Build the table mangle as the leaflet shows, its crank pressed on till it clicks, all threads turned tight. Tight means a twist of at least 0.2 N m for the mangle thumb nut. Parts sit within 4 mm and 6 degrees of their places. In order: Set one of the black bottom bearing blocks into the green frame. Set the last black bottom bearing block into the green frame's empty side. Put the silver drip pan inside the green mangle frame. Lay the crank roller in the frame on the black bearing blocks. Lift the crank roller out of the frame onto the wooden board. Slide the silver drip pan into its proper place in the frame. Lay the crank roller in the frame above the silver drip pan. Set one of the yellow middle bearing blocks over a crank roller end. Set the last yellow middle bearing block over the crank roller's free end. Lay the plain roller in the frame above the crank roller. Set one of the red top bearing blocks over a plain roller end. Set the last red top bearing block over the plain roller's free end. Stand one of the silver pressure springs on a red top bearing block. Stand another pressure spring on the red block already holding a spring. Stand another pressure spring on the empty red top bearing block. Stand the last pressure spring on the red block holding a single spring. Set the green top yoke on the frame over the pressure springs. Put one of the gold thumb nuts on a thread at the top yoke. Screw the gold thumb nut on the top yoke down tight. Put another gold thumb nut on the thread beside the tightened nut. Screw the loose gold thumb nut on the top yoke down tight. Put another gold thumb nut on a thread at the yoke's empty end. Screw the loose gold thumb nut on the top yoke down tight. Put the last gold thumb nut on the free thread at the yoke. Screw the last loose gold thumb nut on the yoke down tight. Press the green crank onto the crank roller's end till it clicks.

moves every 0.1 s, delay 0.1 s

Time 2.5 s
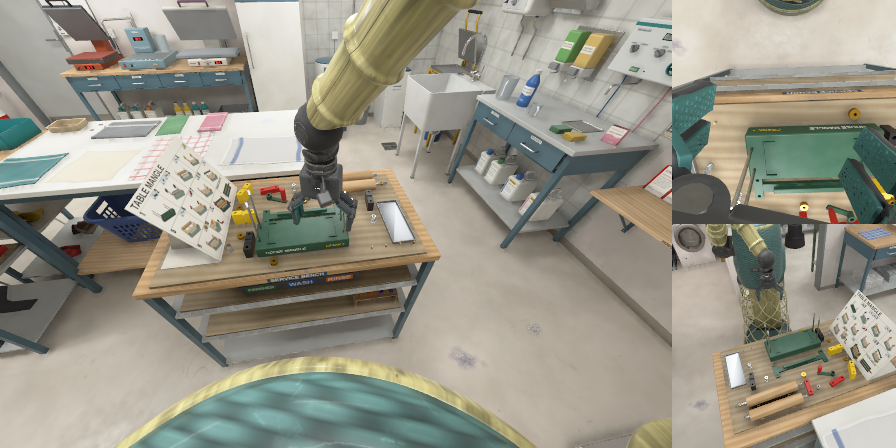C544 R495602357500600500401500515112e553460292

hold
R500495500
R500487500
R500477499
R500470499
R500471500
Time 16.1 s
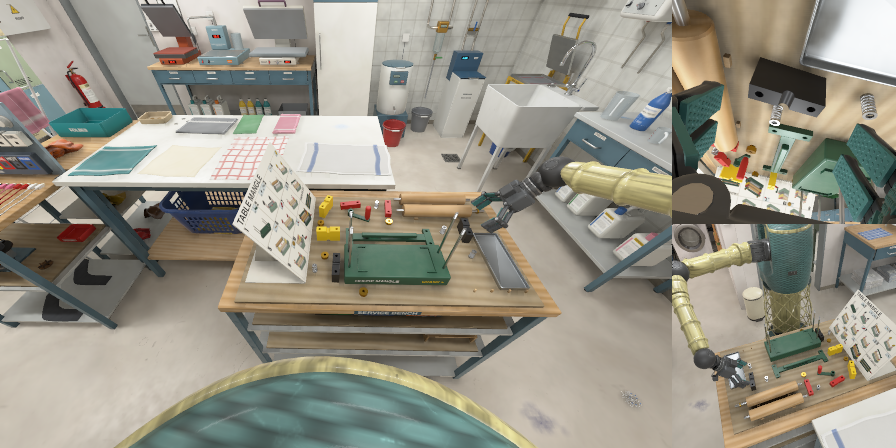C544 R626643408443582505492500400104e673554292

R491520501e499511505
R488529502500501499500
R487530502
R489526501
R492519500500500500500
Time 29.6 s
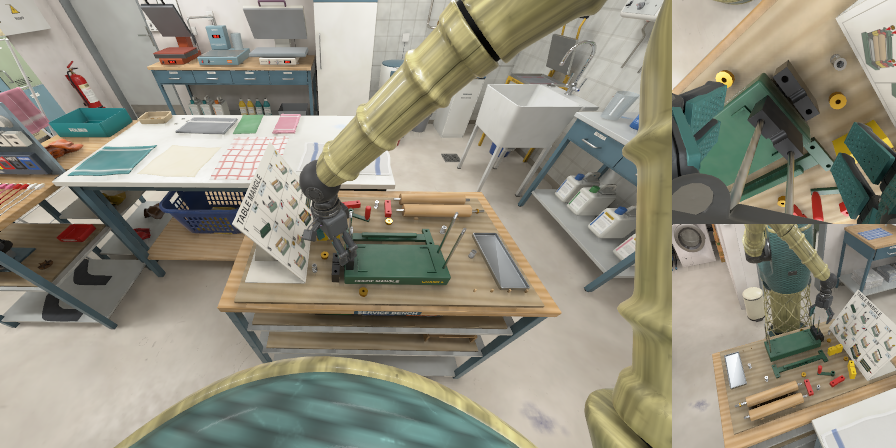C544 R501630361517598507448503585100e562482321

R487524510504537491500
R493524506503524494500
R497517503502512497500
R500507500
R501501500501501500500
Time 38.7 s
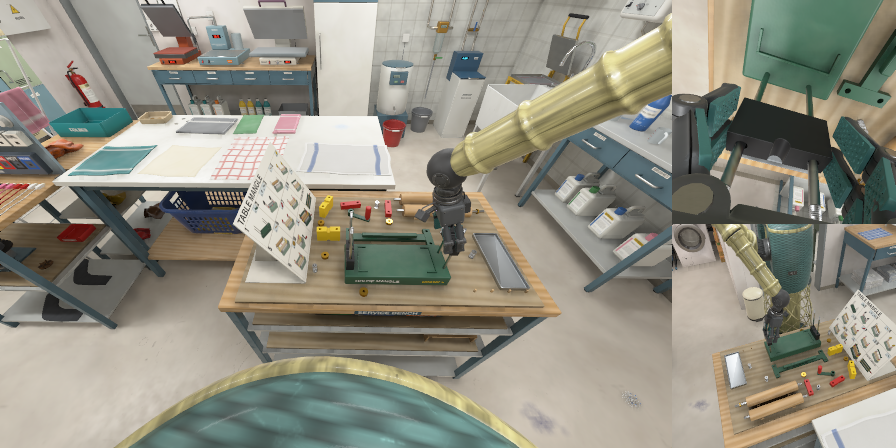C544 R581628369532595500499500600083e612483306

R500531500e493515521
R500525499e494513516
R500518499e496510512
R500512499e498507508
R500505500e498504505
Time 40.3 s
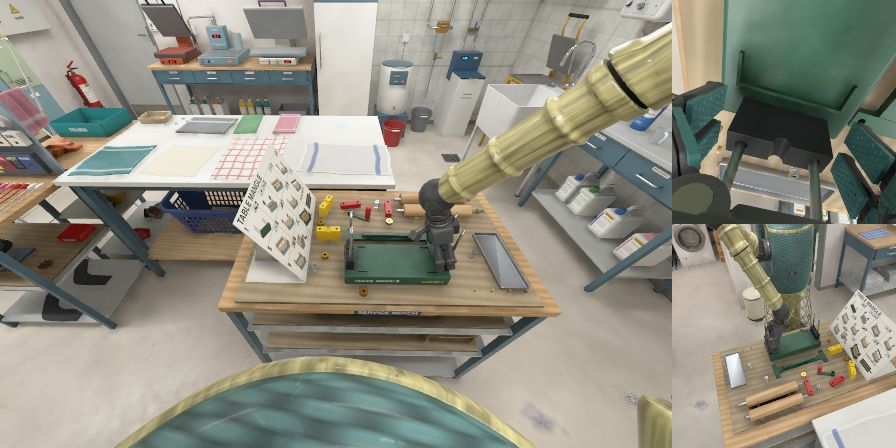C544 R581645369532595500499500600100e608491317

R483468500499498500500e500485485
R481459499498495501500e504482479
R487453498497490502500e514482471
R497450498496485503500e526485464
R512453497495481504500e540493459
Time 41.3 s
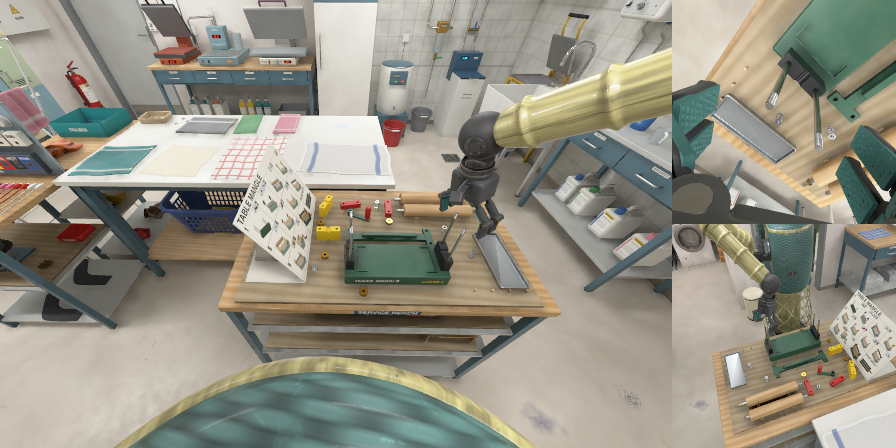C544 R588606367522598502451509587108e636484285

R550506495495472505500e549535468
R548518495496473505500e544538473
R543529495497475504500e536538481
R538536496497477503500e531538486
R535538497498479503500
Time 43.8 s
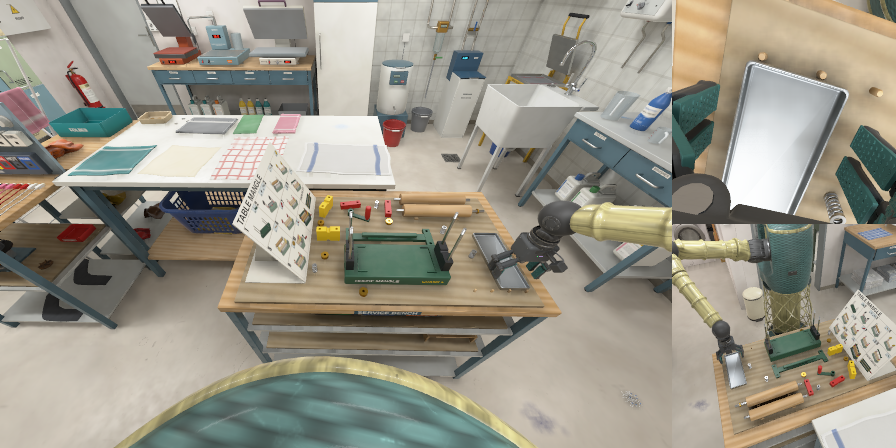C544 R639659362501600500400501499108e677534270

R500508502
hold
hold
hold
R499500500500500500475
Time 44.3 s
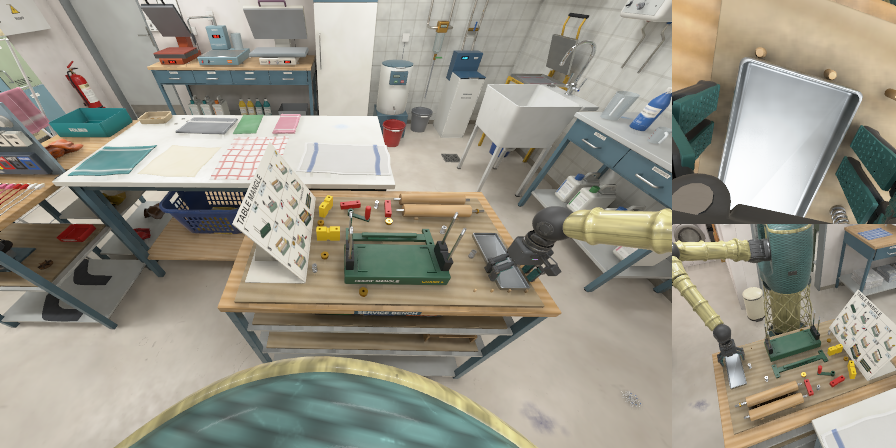C544 R639663363501600500400501499108e677535273

hold
hold
hold
hold
hold
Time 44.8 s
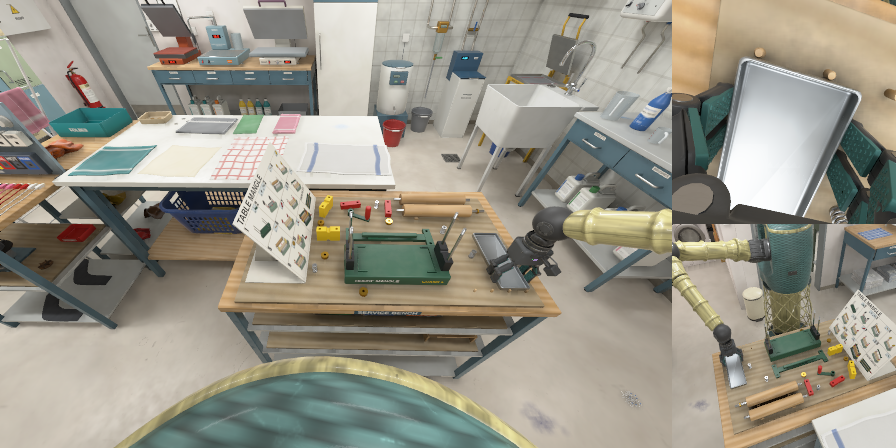C544 R639664363501600500400501499089e677535273

R499488500
R499476500e503495486
R499461500e503491481
R499451499e502487478
R498445500500499500500e501484477
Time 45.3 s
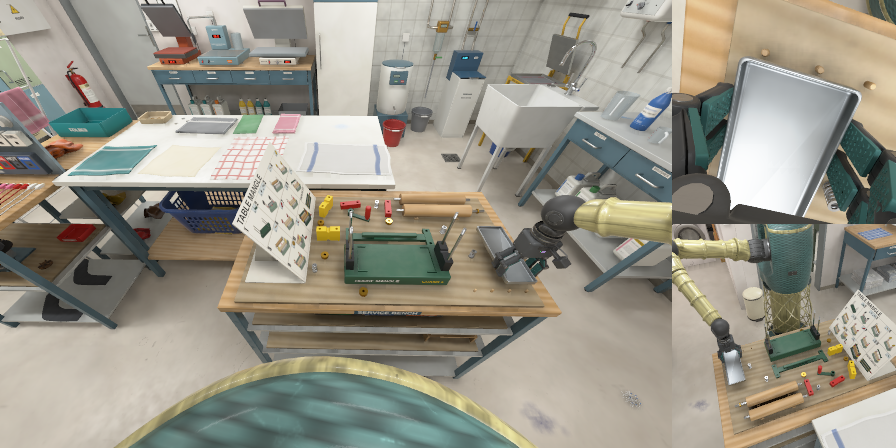C544 R639652363501600500400501499089e678533268

R496444500e499485480
R491445501500496500500e497483484
R485446501500492500500e495482490
R477449502500487500500e493481496
R468454503500482500500e491481503
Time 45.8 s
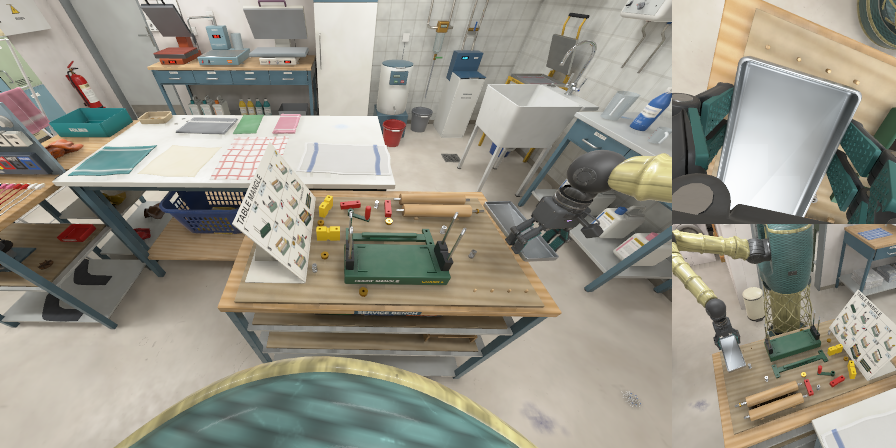C544 R635623363500600500400500490089e677525258

R461461504500478500500e489482509
R456467505500475500500e487482514
R452472505500473500500e486483518
R450475505500472500500e485483521
R449479505500471501500e484484523
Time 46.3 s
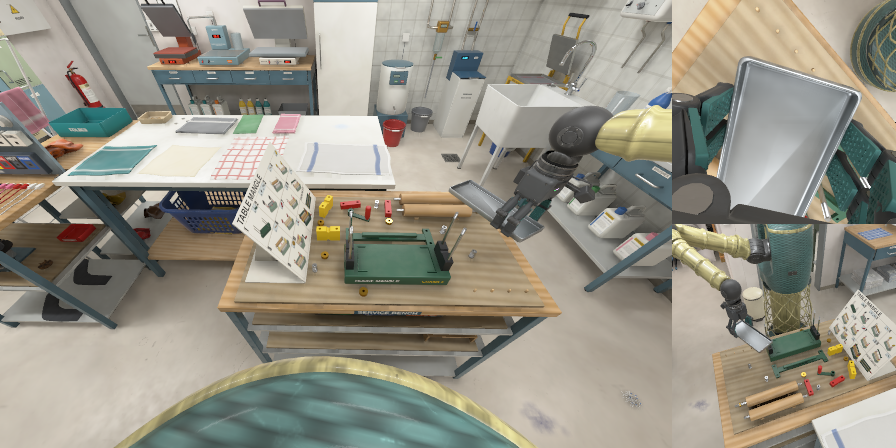C544 R612604365501600500415501448089e671514263

R447484505500470501500e483486525
R446488506500470501500e482488528
R445492506500470501500e481490530
R446496506501469501500e480492532
R447502506501470501500e480495534
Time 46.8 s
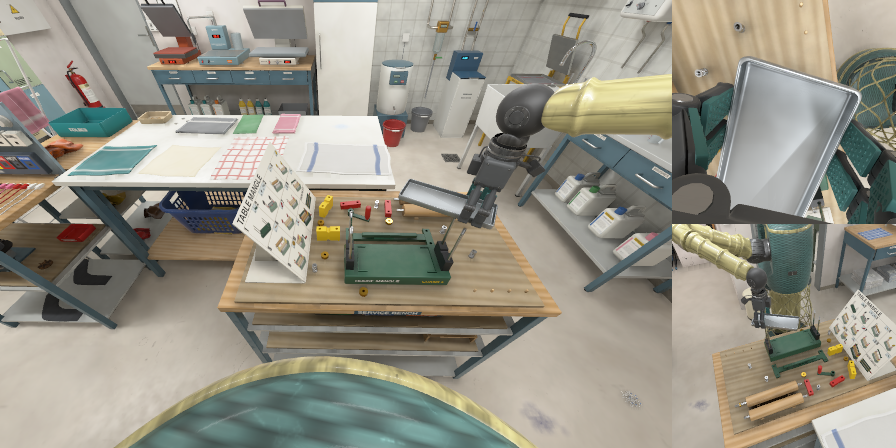C544 R584598367501600499456500410089e660506278

R451513505500473501500e481500535
R458524505500476501500e482505535
R470534504500482501500e487510531
R481540502501489501500e492514526
R491544501e496517521
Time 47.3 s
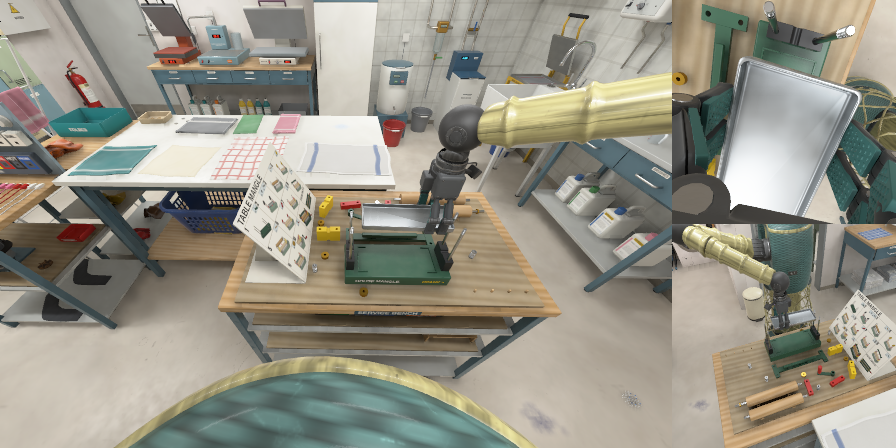C544 R562609369501600500498500400089e650506296

R497545501e498518518
R500546500500500501500e499519517
R500545500e498518518
R500544500e497518518
R500542500e497518517
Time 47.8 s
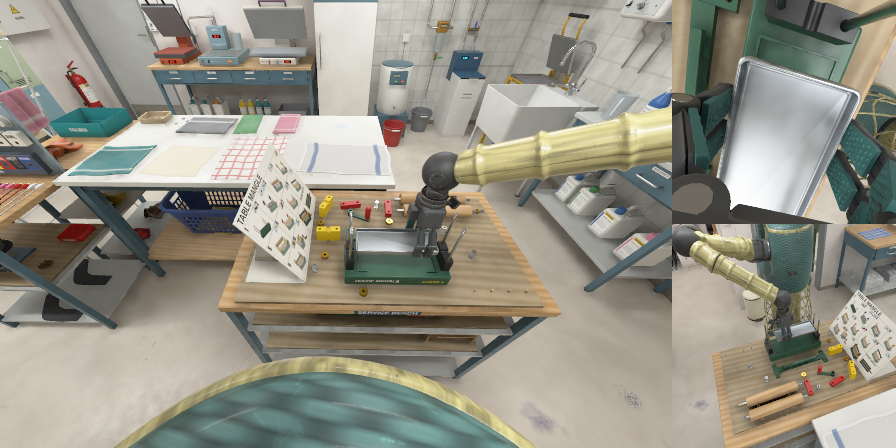C544 R561634369501600500501500400089e647516307

R500534500e498516513
R500524500
R499511499
hold
hold
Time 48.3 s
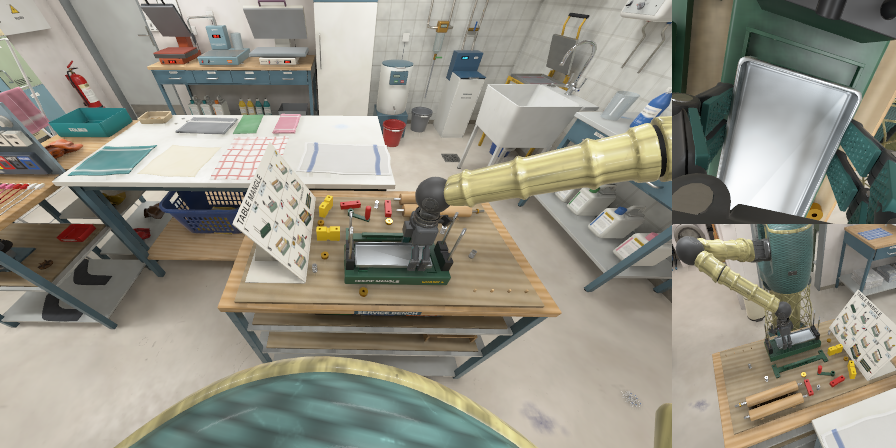C544 R561647369501600500501500400089e645522314

R500499500
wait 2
R499500500500500501500
R499501500
R500503500
R500504500
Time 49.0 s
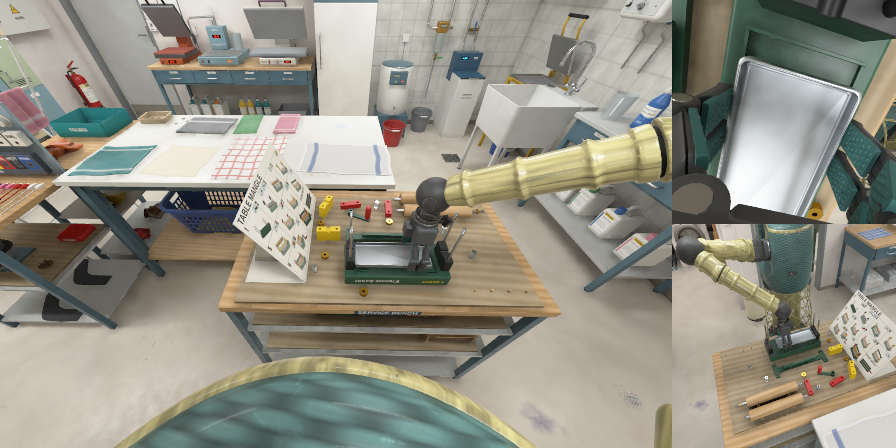C544 R561648369500600500501500400089e645523314

R499505499
R499505499
R500504500
R500504500
R500505500
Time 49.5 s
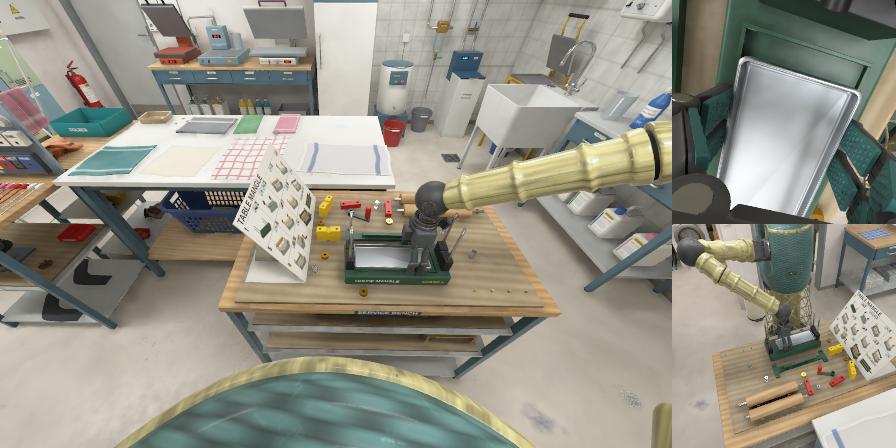C544 R561650369500600500501500400089e645524315

hold
R499499500500500500500
R500499500
hold
hold
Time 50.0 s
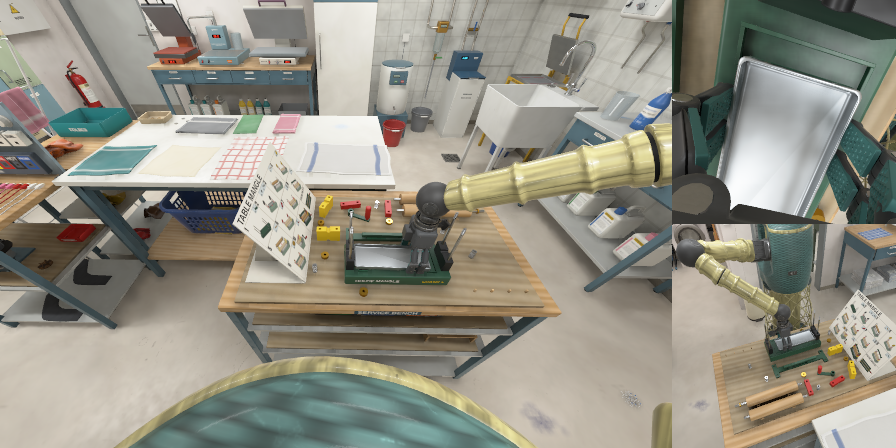C544 R561651369498600500501500400089e645524315

hold
hold
R499500500500500499500
hold
R500501500500500500500
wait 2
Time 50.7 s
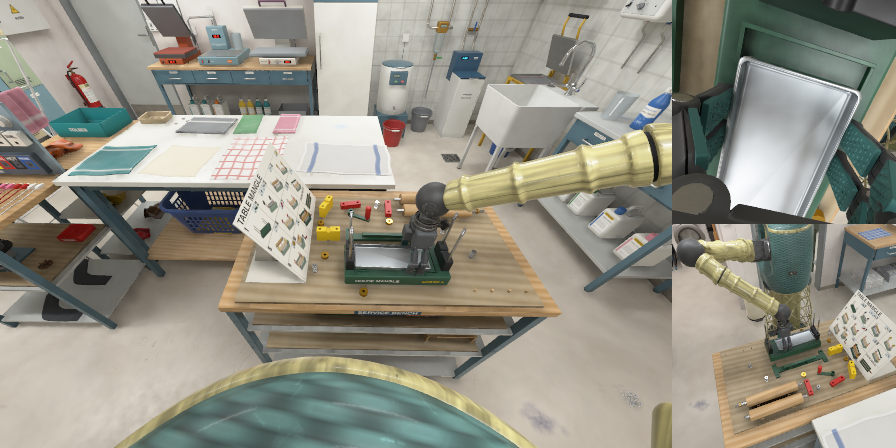C544 R561651369499600500501500400089e645524315

R500501501
R499501501
R498501501
R498501500
hold
R499501499
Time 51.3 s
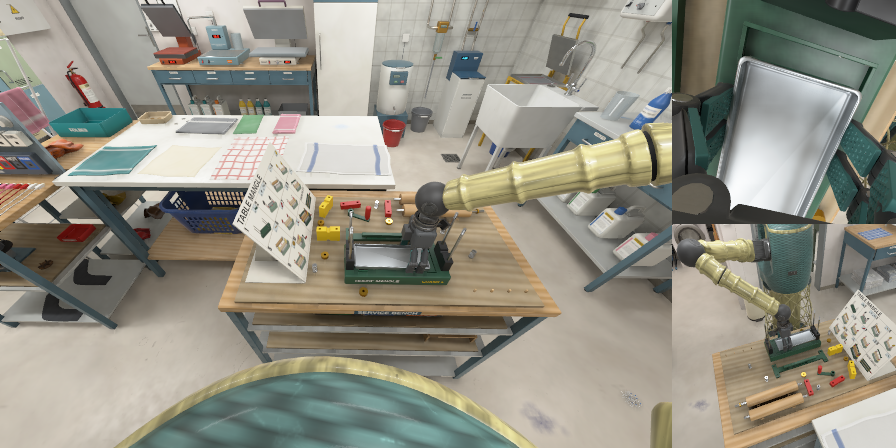C544 R560651369499600500501500400089e645524315

R499501498
hold
R500501498
hold
R501500499
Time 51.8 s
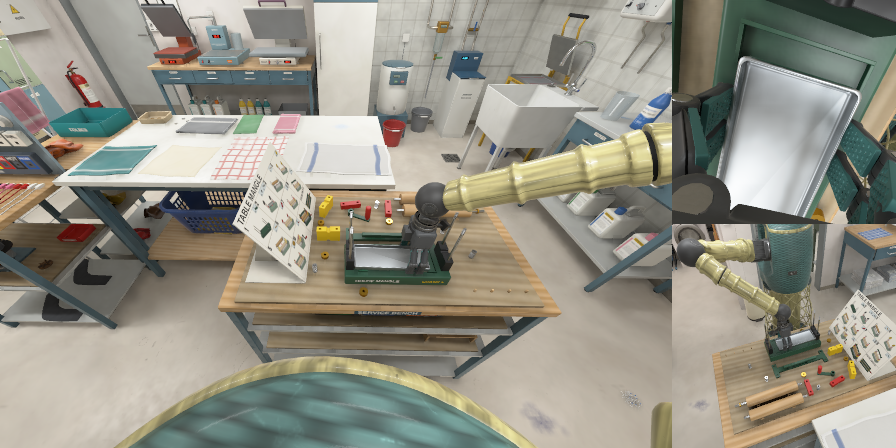C544 R560651369499600500501500400089e645524315

R502501500
R501501500
R499501501
hold
hold
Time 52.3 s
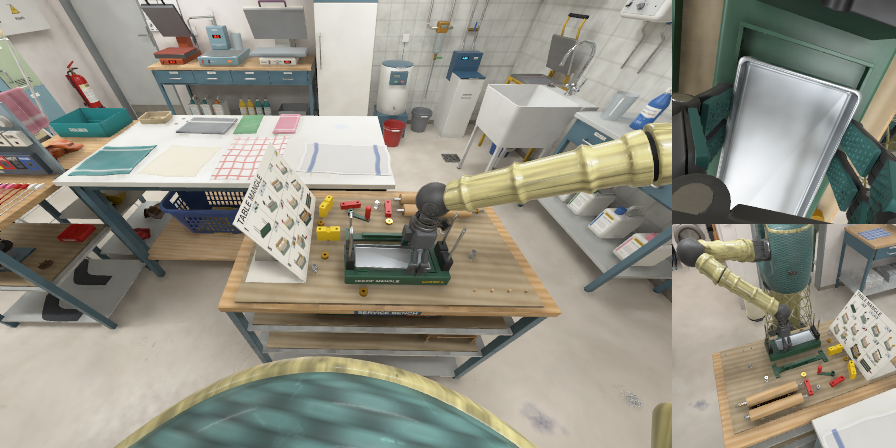C544 R560651369499600500501500400089e645524315

hold
R500500500
hold
R501500501500501500500
R501501502
R500501502
R498500502
R497501502
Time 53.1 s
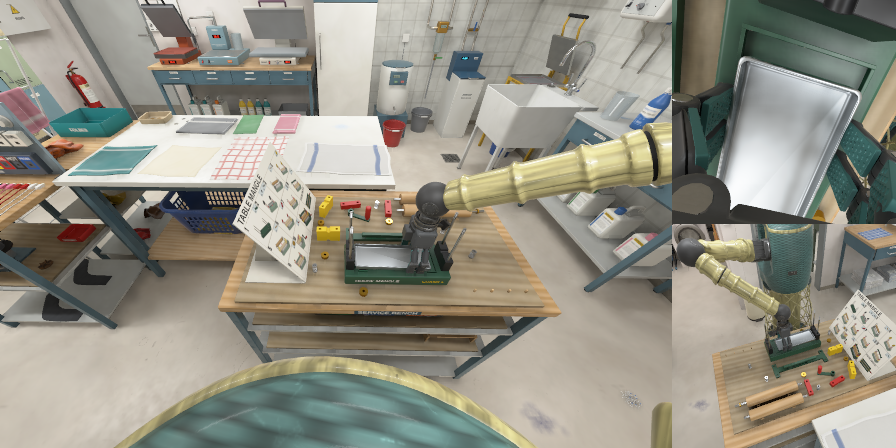C544 R561651369499600500501500400089e645524315

R497501502
R497501501
R497500500
R498501498
R499501497
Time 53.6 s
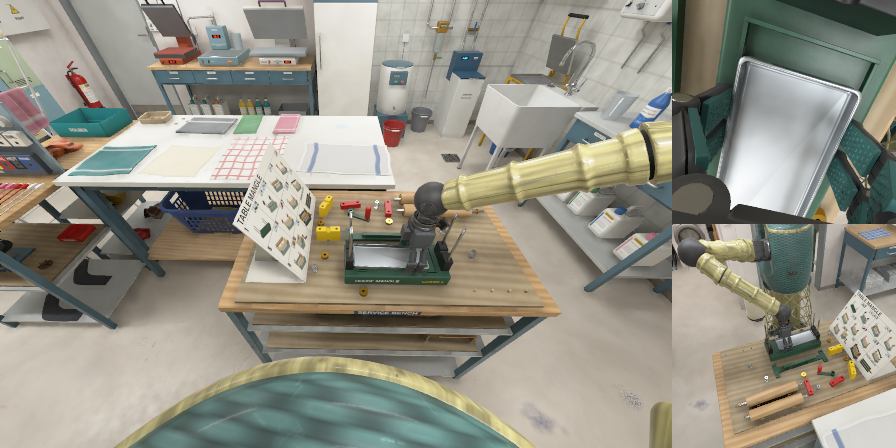C544 R560651369499600500501500400089e644524316

hold
R500500498
R502501499
R503501499
hold
R500501500
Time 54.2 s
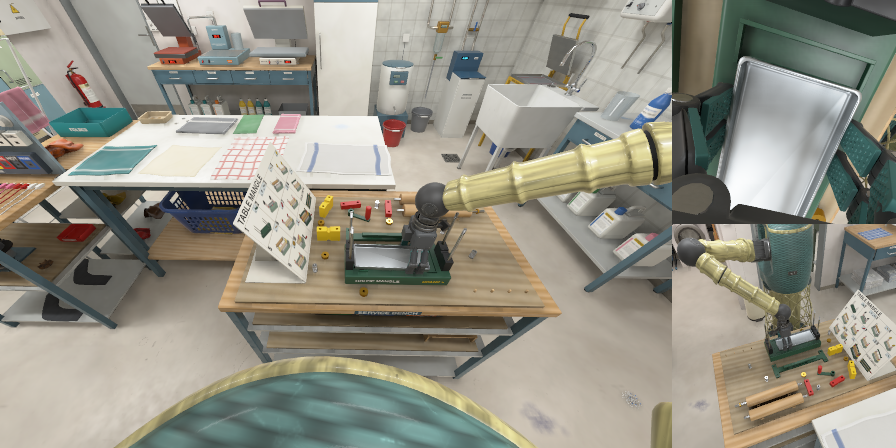C544 R561651369499600500500500400089e644523315

R498501501
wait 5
R500501501
R500502500
R500501499
R499501499
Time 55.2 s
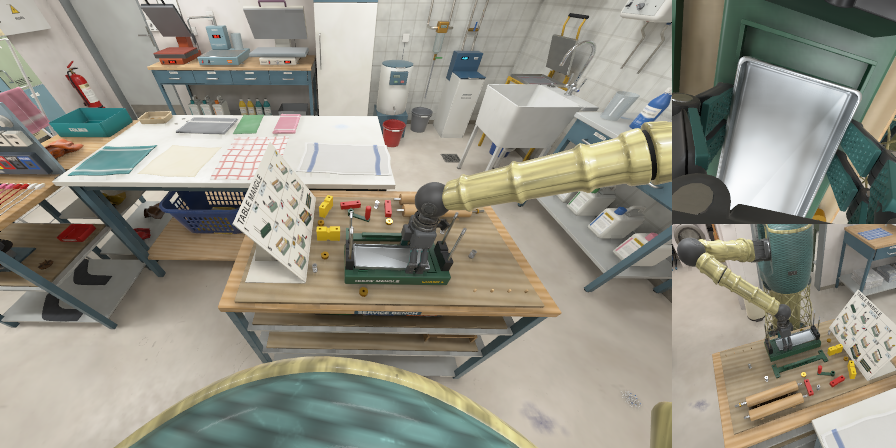C544 R560651369499600500500500400089e644523316

hold
R498502501
R499501501
R500501502
hold
R502501501
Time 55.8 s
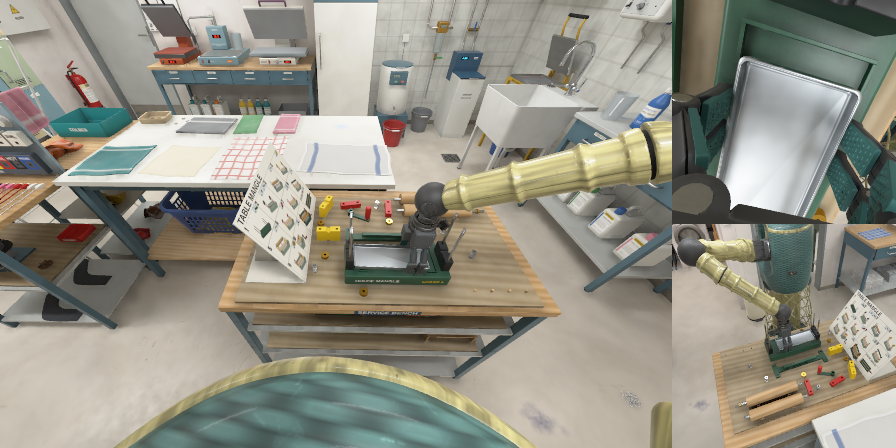C544 R560651369499600500501500400089e644523316

R502501500
hold
R501502499
R500502498
R500501498
R499501498
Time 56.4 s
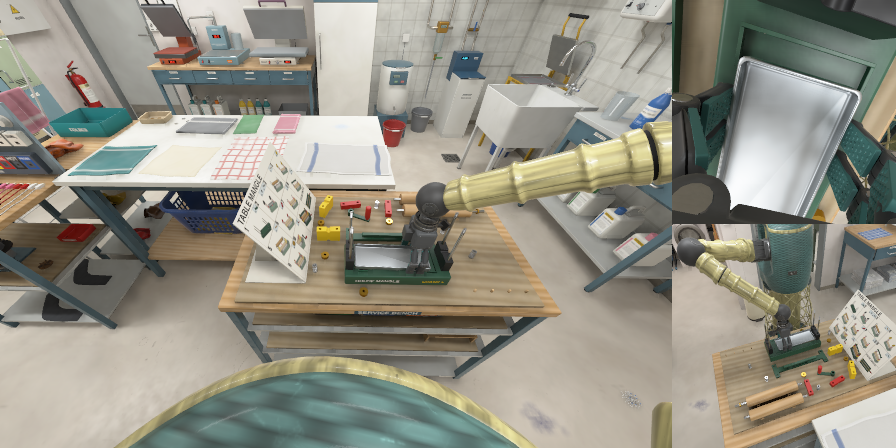C544 R561651369499600500500500400089e644523315

R498501498
R497501498
R496501498
hold
R497501498
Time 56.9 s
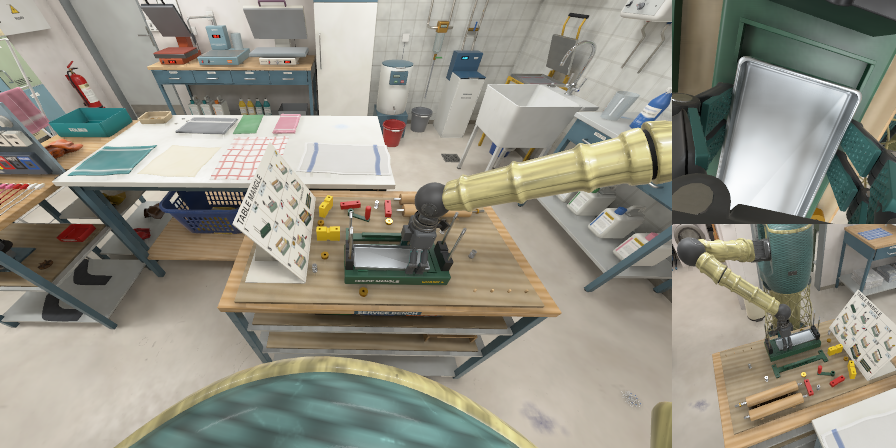C544 R560651368499600500501500400089e644523315

R497501499
R498501500
hold
R499501501
R499501502
R499501503
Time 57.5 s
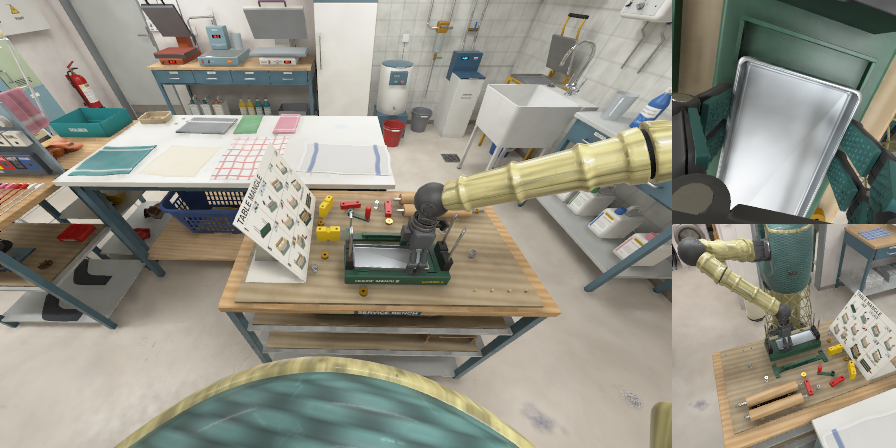C544 R560651369499600500501500400089e643523316

R500501503
R501501503
R502501502
hold
R503501502
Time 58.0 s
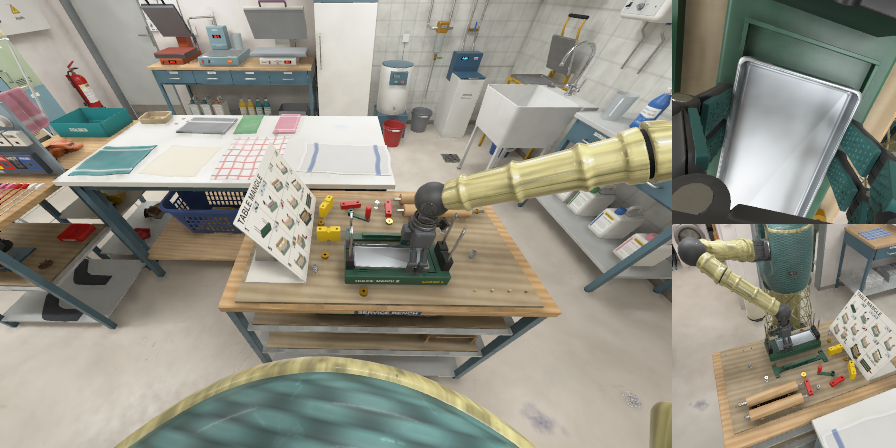C544 R560651369499600500501500400089e644523316

R504502501
R503501501
hold
R500501499
hold
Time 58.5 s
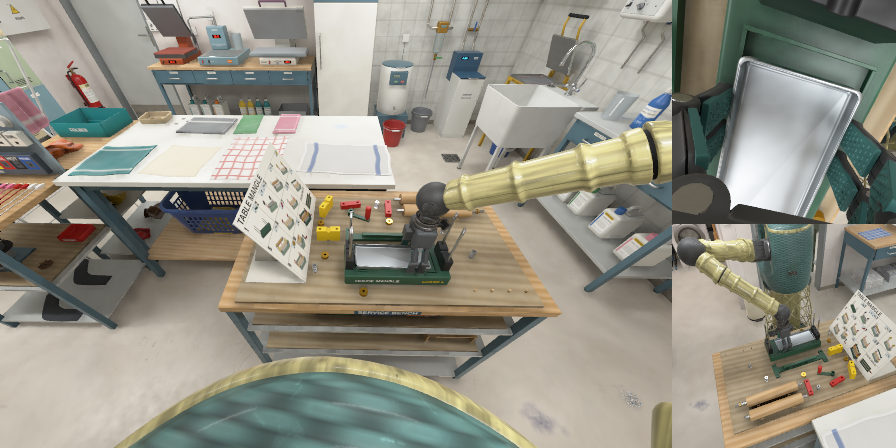C544 R561651369499600500501500400089e644523315

R500501498
hold
R499502498
R498501498
R497501497
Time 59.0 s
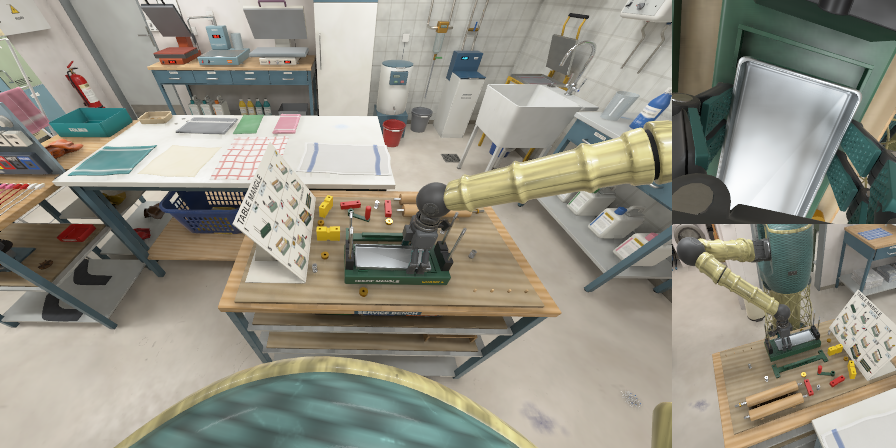C544 R561651369499600500500500400089e644523315

hold
R497501496
R497501497501500500500
R498502498500499500500
R499501499500497500500
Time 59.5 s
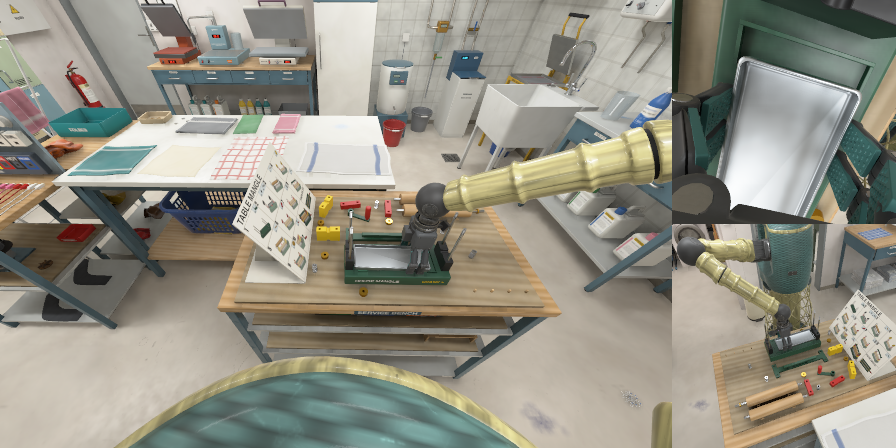C544 R560651368499600500501500400089e644522315

R500501500
R500501501500499500500
R500501501500504500500
R500501502501508500500
R500501502501507500500
R500501501501505500500
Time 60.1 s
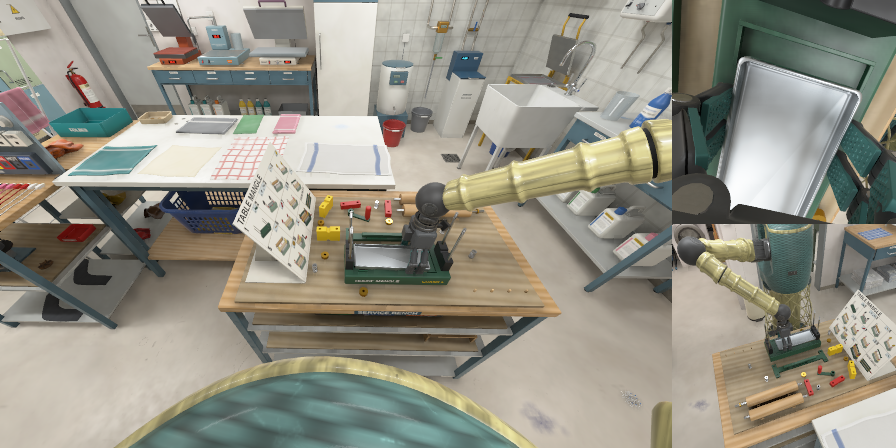C544 R560651369498600500499500400089e643522316

R499502502500503500500
R499501502
R498501502
R497501502
hold
R497501503
R498501504
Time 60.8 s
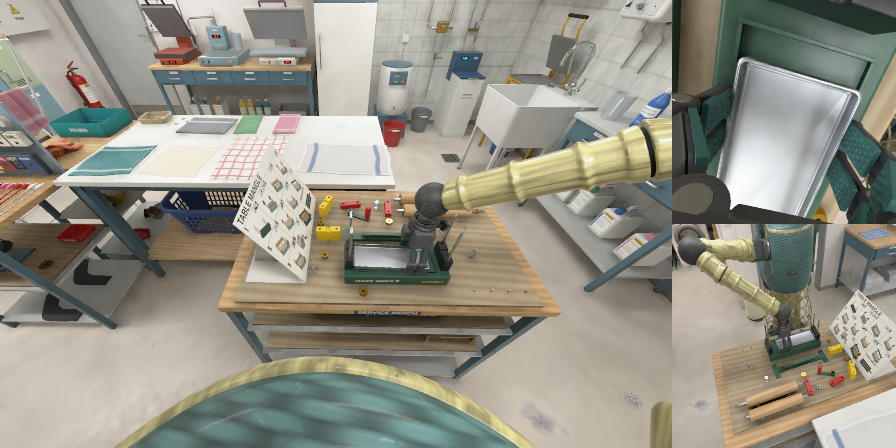C544 R560651369498600500499500400089e643522316

R498501504
R499501502501502500500
R500501501500499499500
R501499499500494499500
R501498498501492500500
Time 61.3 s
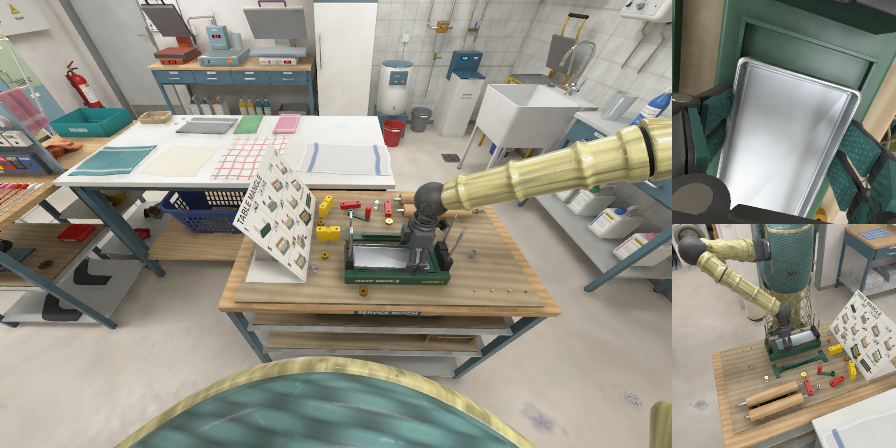C544 R560651369499600500500500400089e642522316

R501498498500494500500
R500499498500498500500
R499501498500504500500
R499502499500508500500
R500502500
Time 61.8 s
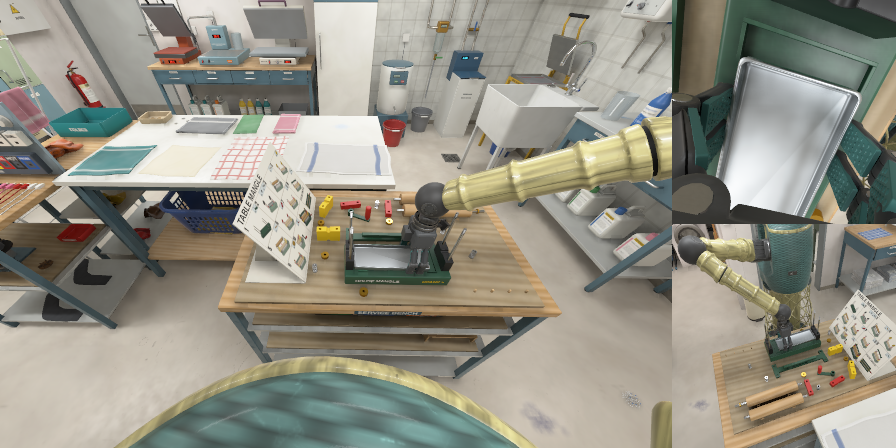C544 R560651368499600500501500400089e642521316

hold
R500501500500500500500
R504501498500498500500
R504501497501497500500
R501502497
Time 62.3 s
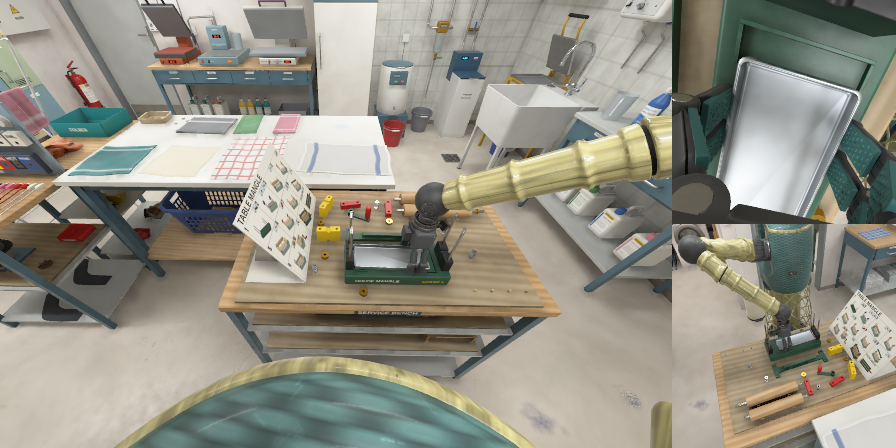C544 R561651368499600500501500400089e643521315

R498502498
R497502497
R496501497
R495501497
R496502498499500499500
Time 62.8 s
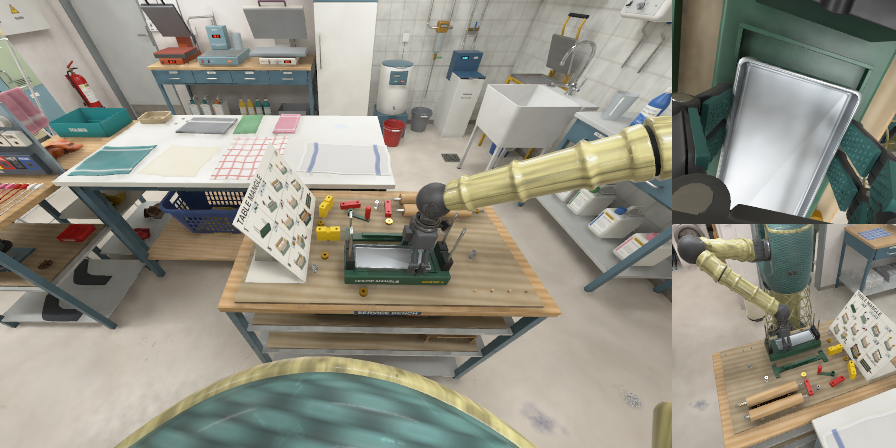C544 R561651368499600500501500400089e642521315

R499501500499501499500
R500499501500503499500
R501498502500504499500
hold
R500500502500502500500
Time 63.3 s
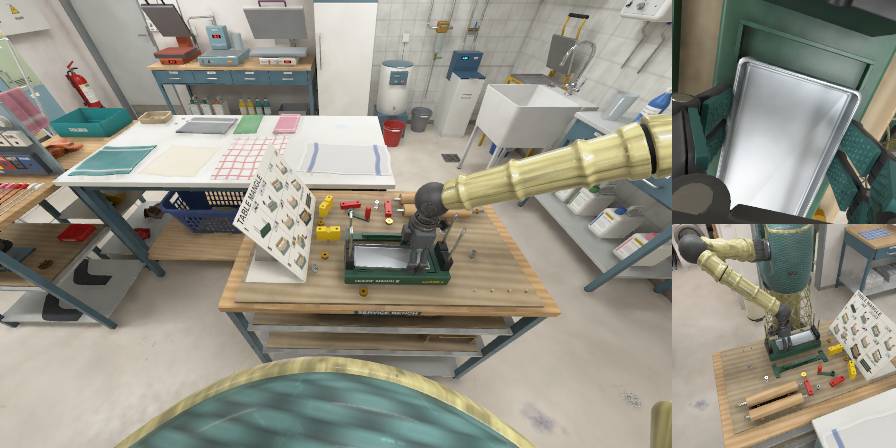C544 R560651369499600500500500400089e641520316

R500502502500499500500
R500502501500496500500
R500501500500494499500
R500501499500495499500
R500501499500498499500
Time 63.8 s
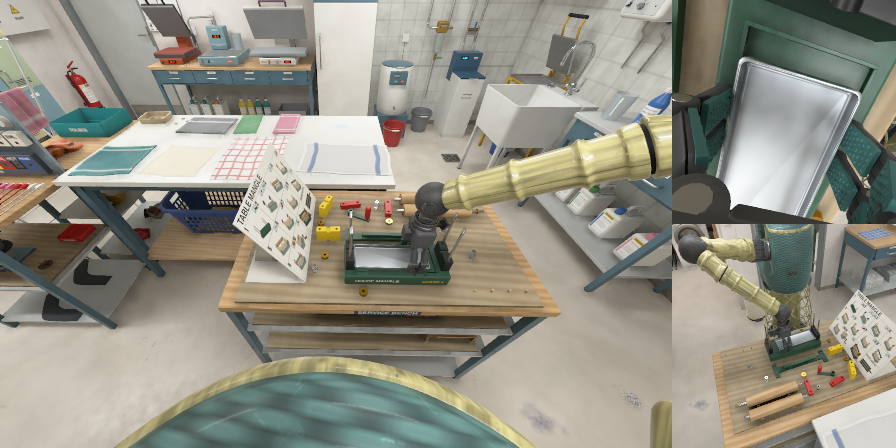C544 R560651369499600500503500400089e641520316

R500501500500501500500
R499502500
R498502501
hold
R499501502
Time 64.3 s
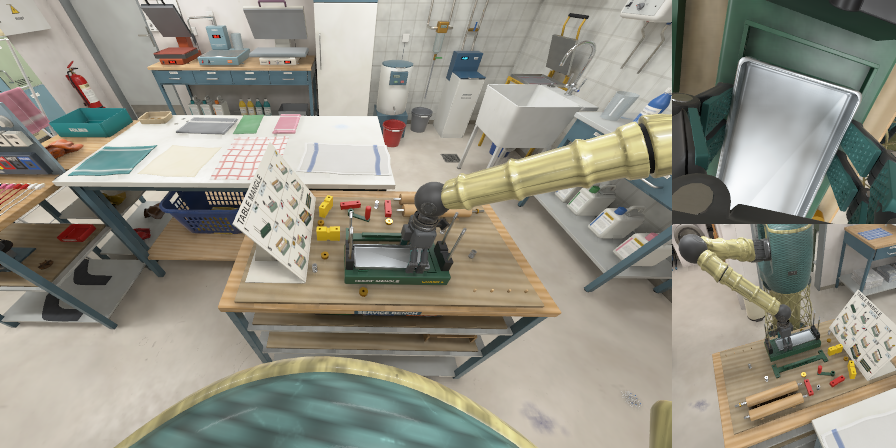C544 R560651369499600500502500400089e641520316

R499501503
hold
R499501505
R500502505500500499500
R500501504500502499500
R500501502500504500500
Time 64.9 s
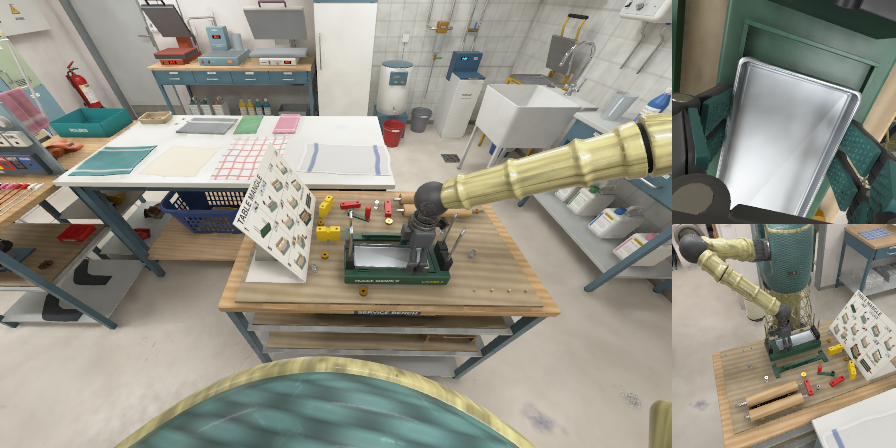C544 R560651370499600499501500400089e641520317

R500501500
R500501498500502500500
R500501497500497499500
R500501497500492499500
hold
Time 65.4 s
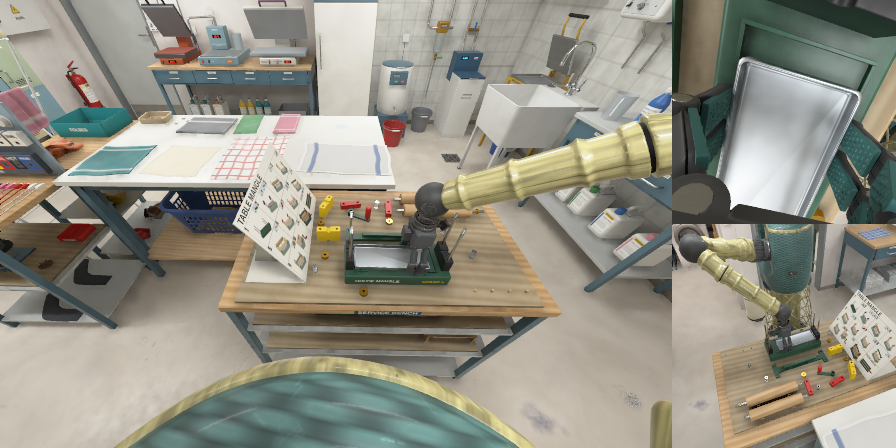C544 R560651369499600500502500400089e641520316

R500502498500497500500
R500502498500502500500
R500502499500505500500
R500502500500505500500
R500501501
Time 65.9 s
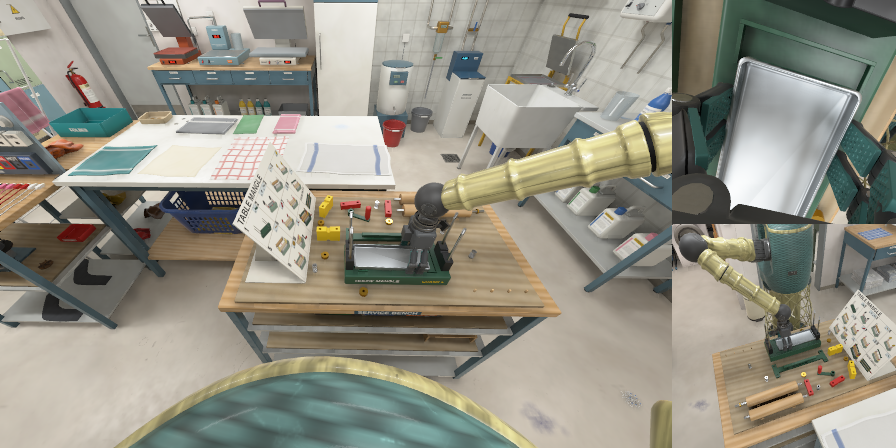C544 R560651369499600500500500400089e640519316

R501502503
hold
R501501504
R502501505
R503501505
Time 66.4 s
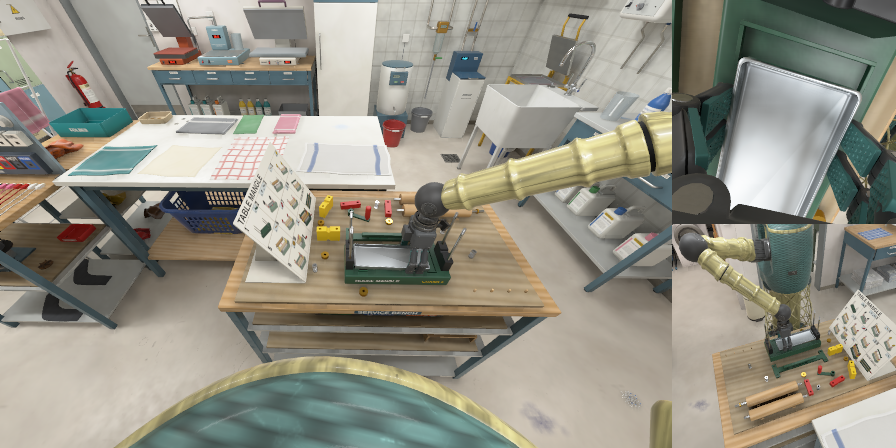C544 R561651369499600500500500400089e640519316

R503501504500501499500
R502502503500496499500
R501502501500492500500
R500501500
R499501499500498499500
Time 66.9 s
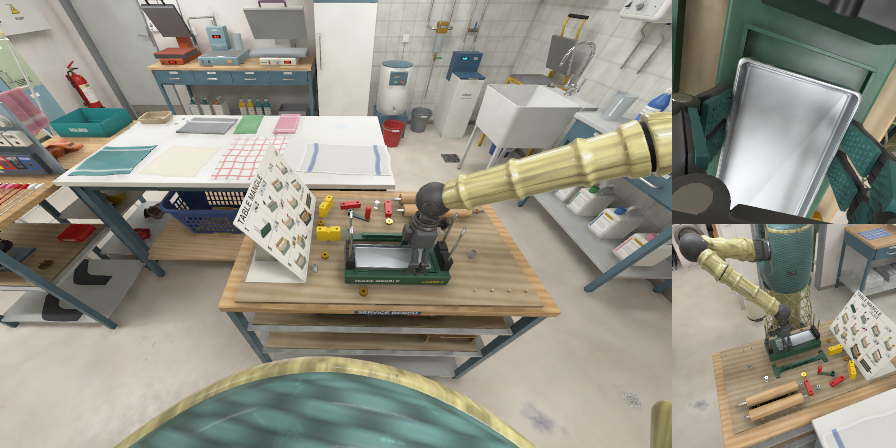C544 R561651369499600500503500400089e641519316

R499501498500503499500
R499502497500508499500
R499501498500508499500
R500501499500505499500
R500501500500501499500
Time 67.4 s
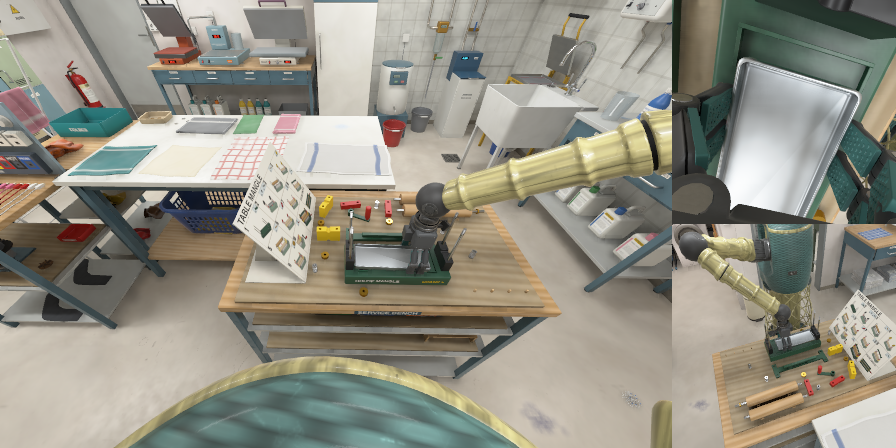C544 R561651369499600500499500400089e640518316

R500501499500498500500
R501501499
R502501499
R502502500
hold
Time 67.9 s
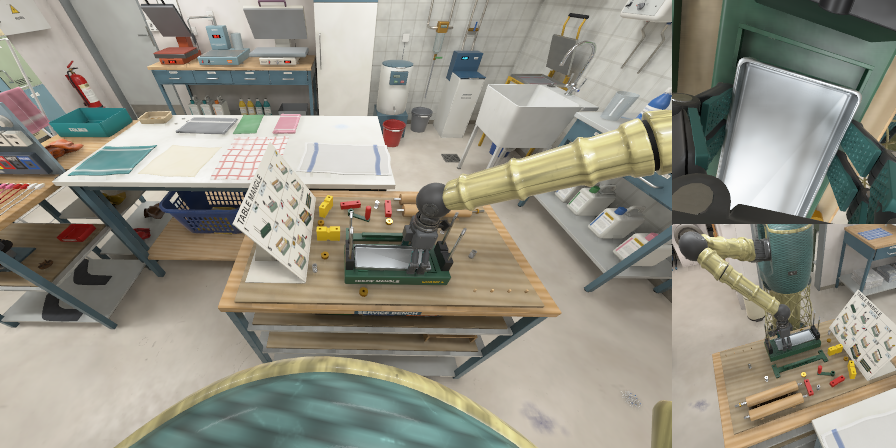C544 R561651368499600500501500400089e640518316

R501501499
R502501499
hold
R501501498
R500501497
